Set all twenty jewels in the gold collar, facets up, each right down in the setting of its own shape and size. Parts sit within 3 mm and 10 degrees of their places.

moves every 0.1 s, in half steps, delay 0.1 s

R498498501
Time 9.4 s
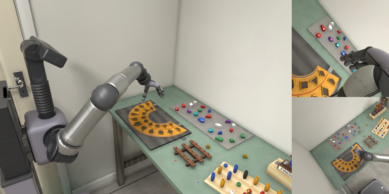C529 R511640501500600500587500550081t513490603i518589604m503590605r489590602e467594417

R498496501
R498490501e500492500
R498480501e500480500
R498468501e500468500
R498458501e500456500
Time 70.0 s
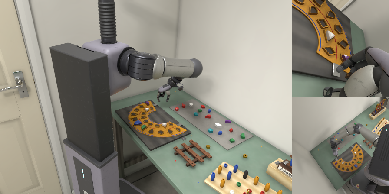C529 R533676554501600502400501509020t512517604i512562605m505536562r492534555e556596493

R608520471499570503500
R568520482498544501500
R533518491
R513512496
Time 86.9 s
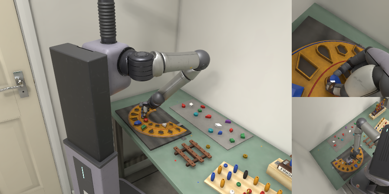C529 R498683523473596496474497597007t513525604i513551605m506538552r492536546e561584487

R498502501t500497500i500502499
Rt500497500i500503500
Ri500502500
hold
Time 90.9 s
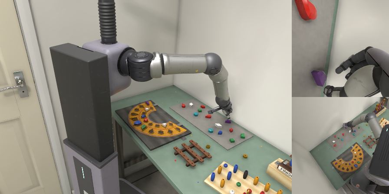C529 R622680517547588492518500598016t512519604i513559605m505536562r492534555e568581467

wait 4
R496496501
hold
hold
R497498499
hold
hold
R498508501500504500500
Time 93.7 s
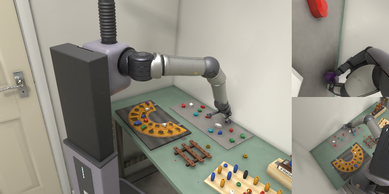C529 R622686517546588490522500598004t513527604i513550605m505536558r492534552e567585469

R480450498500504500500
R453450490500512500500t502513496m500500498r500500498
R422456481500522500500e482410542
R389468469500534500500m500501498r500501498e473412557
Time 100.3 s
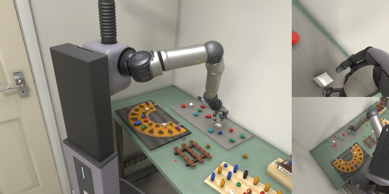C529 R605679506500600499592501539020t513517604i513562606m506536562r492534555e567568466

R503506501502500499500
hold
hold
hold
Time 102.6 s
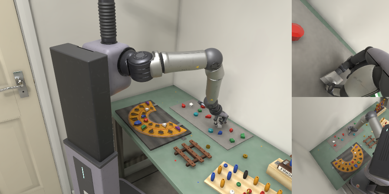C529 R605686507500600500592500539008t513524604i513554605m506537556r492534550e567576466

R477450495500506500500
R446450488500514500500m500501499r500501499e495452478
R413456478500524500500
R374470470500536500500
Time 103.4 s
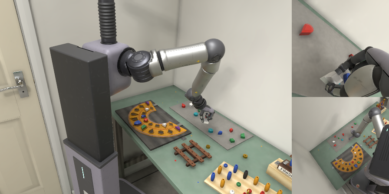C529 R581675501500600501599500516009t513524604i513554605m506538553r492535548e566565462

R317502455498552501500e500564559
R328506457500548500500e495582567
R346510462500542500500e491588568
R381512472500532500500e486578559
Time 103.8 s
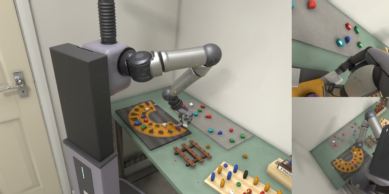C529 R552675494500600500599500487009t513524604i513554605m506537552r492536547e566574470

R418514481500522500500e487560544
R455512490e490542522
R477512495500506500500e497524509
Re498508507
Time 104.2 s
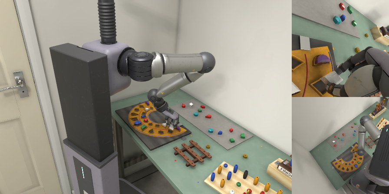C529 R537677490501600500596499473009t513524604i513554605m506537552r492536547e565584478

hold
hold
hold
hold
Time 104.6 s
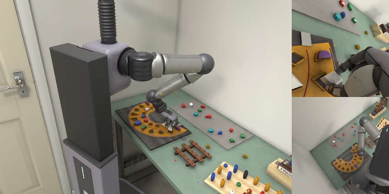C529 R536679489501600500596500472009t513524604i513554605m506537552r492536547e564586479

hold
hold
R501500502
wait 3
R498498501
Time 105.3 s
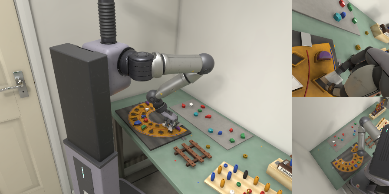C529 R536679489501600500596500472009t513524604i513554605m506537552r492536547e564586479

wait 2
R498500501
R497506499
R497510499
R497512499
R498512501
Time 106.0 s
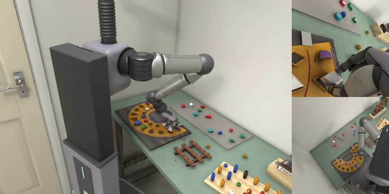C529 R536680489501600500596499472009t513524604i513554605m506537552r492536547e564586480

R498512501
R498512501
R498512501
R498510501
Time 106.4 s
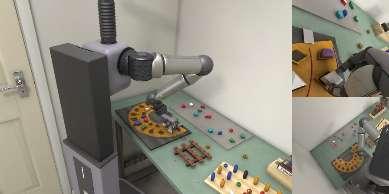C529 R536682489501600500596500472009t513524604i513554605m506537552r492536547e564588480

hold
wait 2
R498500501
hold
Rt502512497r500501500
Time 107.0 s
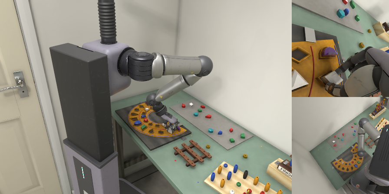C529 R536683489501600500596500472009t513524604i513554605m506537552r492536547e563589481

Rt501506499i500494499
Rt499500500i500500501r500499500
Rt500499500i500502500r500499500
Rt500497500i501502500
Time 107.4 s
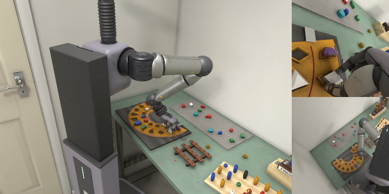C529 R536683489501600500596500472011t513523604i513555606m506537552r492536547e563589481

Ri500503499
hold
Rt500498500m500499503r500499502
Ri500502500m500499506r500499504
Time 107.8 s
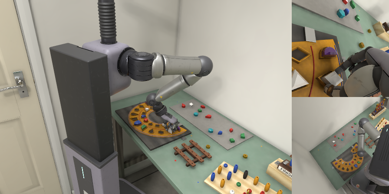C529 R536683489501600500596500472014t513521604i513558605m506537552r492535547e563589481

Rm500498506r500499506
Rt500499500m499500505
Rm499501504r500500504
R498496501
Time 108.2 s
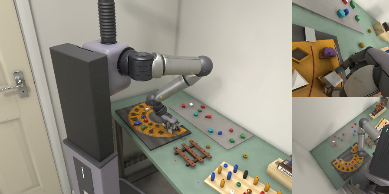C529 R536683489501600500596500472016t513520604i513559605m505536559r492534553e563589481

R498492501i499500500m500500502
R498484501
R502476499m500500501
R508468499
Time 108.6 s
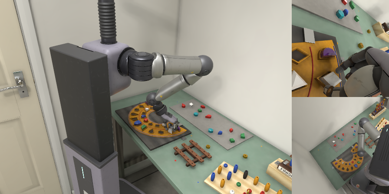C529 R536682489501600500596500472016t513519604i513560605m505536562r492534555e564588480

R531466498502500499500t500498500i500501500
R564466496504500499500
R601472494508500498500e525432401
R634480492511498496500
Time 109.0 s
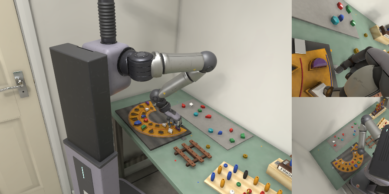C529 R542677489501600502596500472018t512518604i513561605m505536562r492534555e565582476

R654490489513498496500
R666494488513498496500
R671496488513500496500
R673496488513500496500
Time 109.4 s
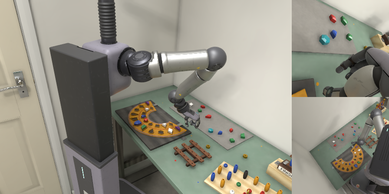C529 R567675488502600509596500473019t512518604i513561605m505536562r492534555e568572458

R675498487513498496500e491488435
R677498486513498496500e494498456
R677498488513498496500e498508473
R677498488513500494500
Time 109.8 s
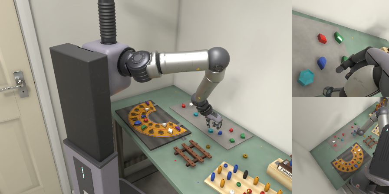C529 R595675486504599516596501473019t512518604i513561605m505536562r492534555e567569446

R669502489513500494500
R654508489511500494500
R628514492510500497500
R592518497508498498500
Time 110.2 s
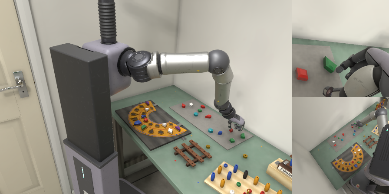C529 R622676484506597522596500473019t512518604i513561605m505536562r492534555e567572448

R554518499
R525516500
R509510501
hold
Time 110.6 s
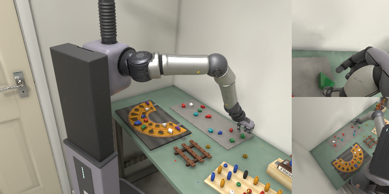C529 R631679484506597525597500474019t512518604i513561605m505536562r492534555e568577453

hold
hold
hold
R497508499
R496518499499502498500
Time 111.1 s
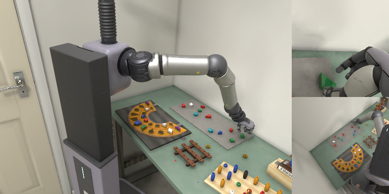C529 R631680484506597525597500474019t512518604i513561605m505536562r492534555e568578454

R496526501
R496528501t500504500i500497500
R498524501t500508500i500492500
R498518501t500505500i500496500
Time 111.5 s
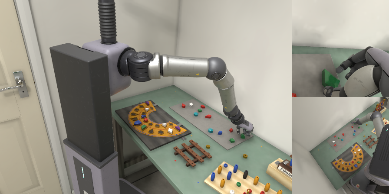C529 R631684484507597524596499473016t513519604i513560605m505536562r492534555e568581455

Rt500502500
Rt500503500i500496500
hold
Rt500504500
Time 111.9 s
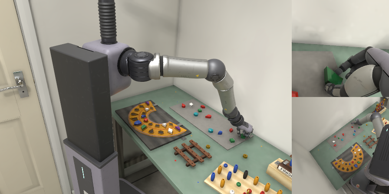C529 R631686484507597525596499473009t513524604i513555605m505536562r492534555e568583456

Rt500503499
Rt501508497i502492497m500500498r500500498
Rt501512496i502488496m500500497
Rr500500498
R498496501m500500497r500500498
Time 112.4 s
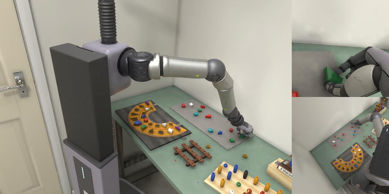C529 R631686484507597525596499473007t513525604i513553605m505537561r492534553e568583456

R498486501r500500498
R498472501m500500497r500500498
R492458501500498500500
R480450504500492500500m500500497r500500498
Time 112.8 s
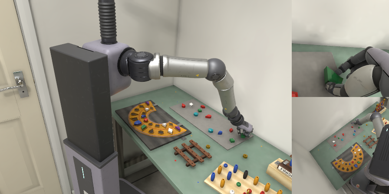C529 R631685484507597525596499473007t513525604i513553605m505537557r492534551e568582455

R453450509500482500500
R421456517500468500500
R385470527501454502500m500501498r500501498e484476406
R358480536501442502500e478488402
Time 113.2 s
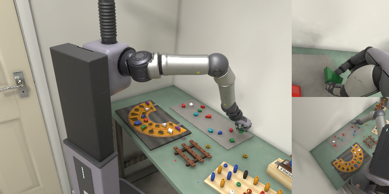C529 R626677485505597525598499481007t513526604i513553605m505537555r492534549e568575448

R343490541502434499500
R335494543502430499500
R332498545502430499500r500501499
R332498545501430502500
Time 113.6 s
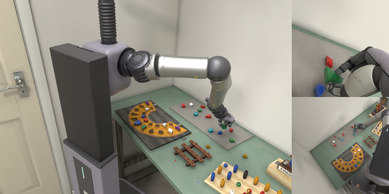C529 R602675490497597525599499514008t513526604i513553605m505538553r492535548e564574434

R331500543501430502500
R331500543501430502500
R331500543501430502500e502512499
R333498542501430502500
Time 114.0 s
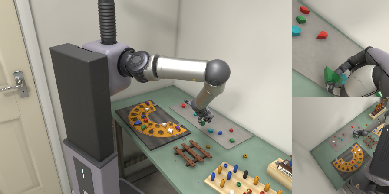C529 R576675497488597522587500550008t513526604i513553605m505538553r492536547e562575429

R333498542500430500500
R333500542500430500500
R331500543500430500500
R329500543501430502500
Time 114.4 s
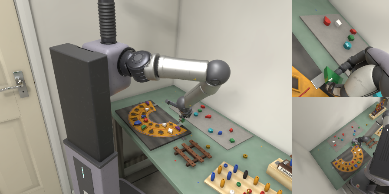C529 R549675504481597516562500579008t513526604i513553605m505538553r492536547e565576434

R329500543501430502500
R329500543501430502500e511526642
R329502543501430502500
R331504543501432502500
